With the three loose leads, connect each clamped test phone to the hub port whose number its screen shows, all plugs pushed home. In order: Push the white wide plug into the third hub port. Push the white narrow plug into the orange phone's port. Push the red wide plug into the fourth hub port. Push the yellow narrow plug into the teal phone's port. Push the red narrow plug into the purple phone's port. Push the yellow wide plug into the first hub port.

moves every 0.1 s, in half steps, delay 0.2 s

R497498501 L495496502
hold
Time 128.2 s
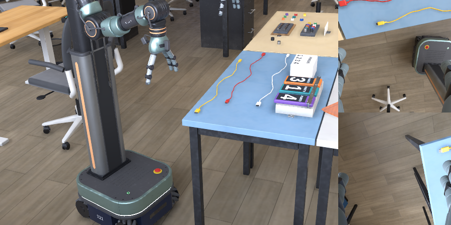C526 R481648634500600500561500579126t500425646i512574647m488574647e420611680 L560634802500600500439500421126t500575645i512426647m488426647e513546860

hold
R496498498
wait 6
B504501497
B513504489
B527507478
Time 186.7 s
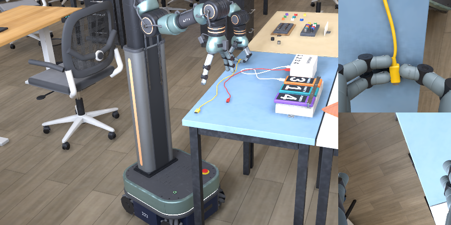C526 R532648625500600500569500573126t500425646i512574647m488574647e476611677 L574706807500600500412500548009t500514629i512490630m488488631e530598851

Lt500487492i500509494m500510494
Lt500484489i500512492m500513492
L498490499t500484490i500513493m500514492
L498478499
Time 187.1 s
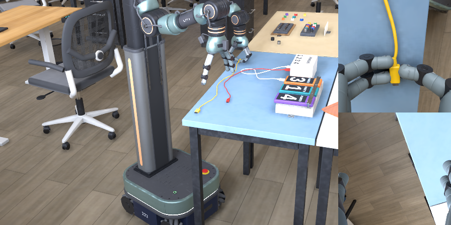C526 R532648625500600500569500573126t500425646i512574647m488574647e476611677 L574706807500600500412500548006t500513628i512491629m488489630e530598851

L497460501
L499446502t500484489m500515492
L499432502
L500420500
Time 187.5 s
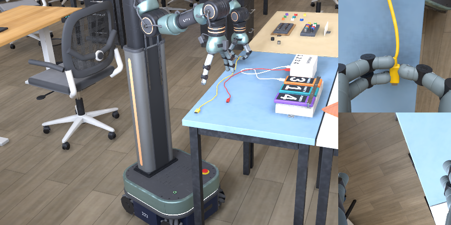C526 R532648625500600500569500573126t500425646i512574647m488574647e476611677 L574699807500600500412500548006t500513629i512492629m488488630e533592856

L500420500
L500426500
L497440501500498500500
L497456501
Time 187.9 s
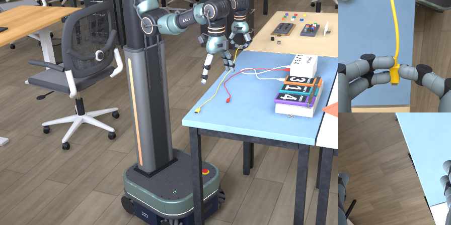C526 R532647625500600500569500573126t500425646i512574647m488574647e476611677 L574684807500600500412500548006t500513629i512492629m488489630e551574863

L496474498
L496488498
hold
hold
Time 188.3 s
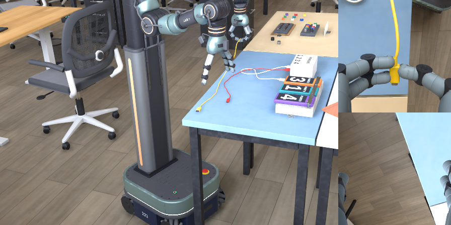C526 R532648625500600500569500573126t500425646i512574647m488574647e476611677 L574678807500600500412500547006t500513629i512492629m488489630e564562861

hold
hold
B500499500
B501494499
B504485496
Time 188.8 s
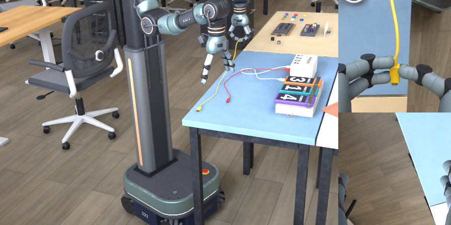C526 R532648625500600500569500573126t500425646i512574647m488574647e476611677 L574678807500600500412500547006t500513629i512492629m488489630e564562861

B508474493
B511464490
B513455488
B515447485
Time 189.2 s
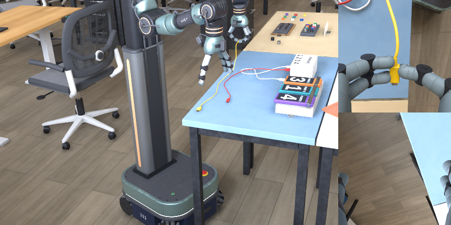C526 R527647619500600500570501572126t500425646i512574647m488574647e470611668 L571678800500600500412500548006t500513629i512492629m488489630e561563851

B517441483
B518436482
B519432482
B519432481
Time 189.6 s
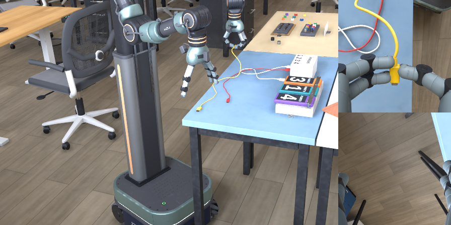C526 R509648595500600500573500569126t500425646i512574647m488574647e454611647 L562678774500600500415500552006t500513629i512492629m488489630e554562825

B520431480
B519435482
B518438483
B517442484
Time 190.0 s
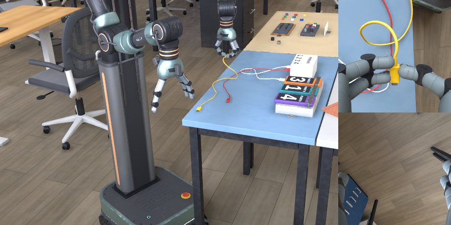C526 R486648567500600500576500565126t500425646i512574647m488574647e435611623 L548678743500600500417500557006t500513629i512492629m488489630e544562796

B514450486
B512458488
B510466490
B507477493
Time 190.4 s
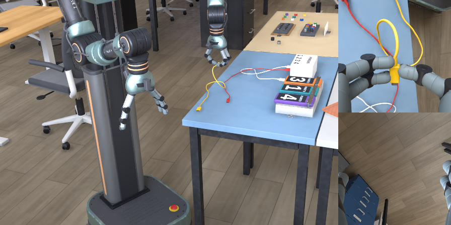C526 R467648545500600500579500561126t500425646i512574647m488574647e419611605 L536678719501600501420500560006t500513629i512492629m488489630e535562773

B504488497
hold
hold
hold
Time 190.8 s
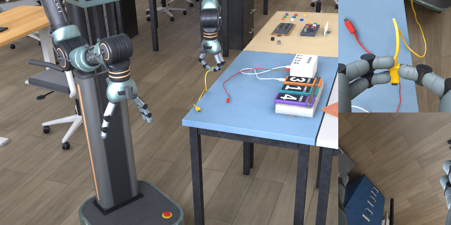C526 R459648537500600500580500560126t500425646i512574647m488574647e414611599 L531677710501600501421500561006t500513629i512492629m488489630e532562766

hold
hold
hold
hold
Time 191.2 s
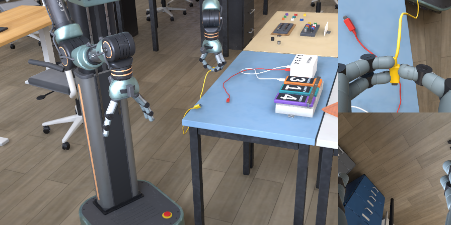C526 R460647539500600500580500560126t500425646i512574647m488574647e414611600 L532678711500600500421500561006t500513629i512492629m488489630e532562766

L514502498500504500500
L533508496500512500500
L546510491500524500500
L554510488500534500500
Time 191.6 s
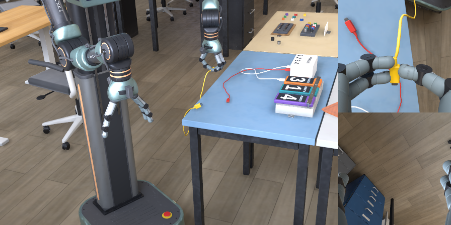C526 R460648538500600500580500560126t500425646i512574647m488574647e414611599 L534678710500600500422500563006t500513629i512492629m488489630e531564766

L555510486500538500500
L555512486498540499500
L554512488498540499500
L557512487501540498500
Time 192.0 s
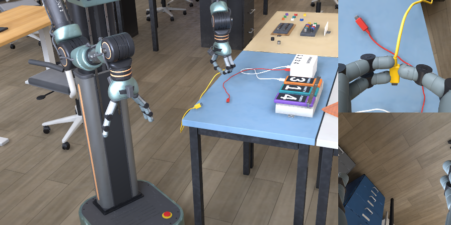C526 R460648538500600500580500560126t500425646i512574647m488574647e414611599 L545681707500600500439500579006t500513629i512492629m488489630e529571765

L555512486501540498500
L555512486500540500500
L555512486500540500500
L555512486499542497500
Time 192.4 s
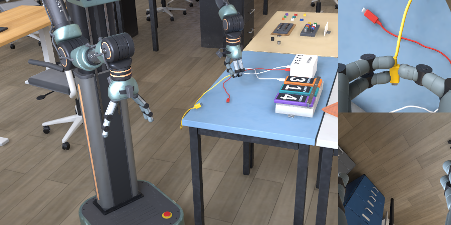C526 R460647538500600500580500560126t500425646i512574647m488574647e414611599 L557684705500600500463500593006t500513629i512492629m488489630e526581761

L555512486499542497500
L557512487501540498500
L555514486500540500500
L553516485500540500500
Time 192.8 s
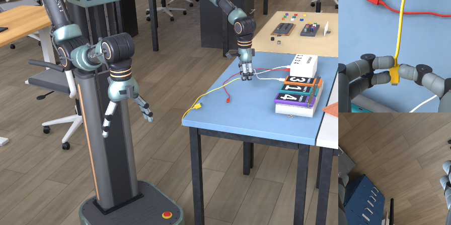C526 R460647538500600500580500560126t500425646i512574647m488574647e414611599 L571687701500600500495500600006t500513629i512492629m488489630e525590754

L552520484501540498500
L552522484501540498500
L551524482499542497500
L547522480499540497500
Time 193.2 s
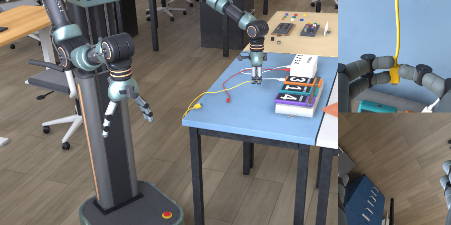C526 R460647538500600500580500560126t500425646i512574647m488574647e414611599 L581691699500600500519500598006t500513629i512492629m488489630e526599743

L540514481501528498500
L534504485501516498500
L519498491501508498500
hold
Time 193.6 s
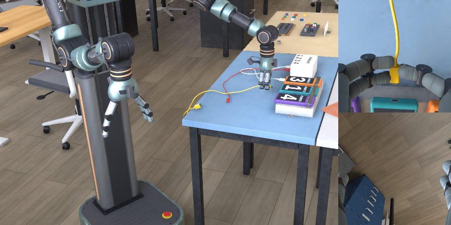C526 R460648538500600500580500560126t500425646i512574647m488574647e414611600 L591695695500600500541500591006t500513629i512492629m488489630e529603732

L497498501500500500500
hold
hold
hold
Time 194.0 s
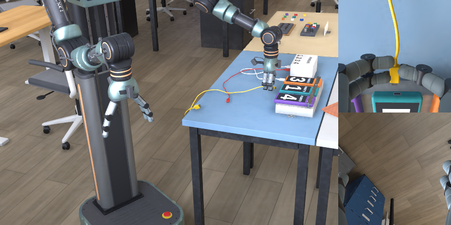C526 R460647538500600500580500560126t500425646i512574647m488574647e414611600 L593695694500600500543500590006t500513629i512492629m488489630e530604731

hold
L500496500
hold
hold
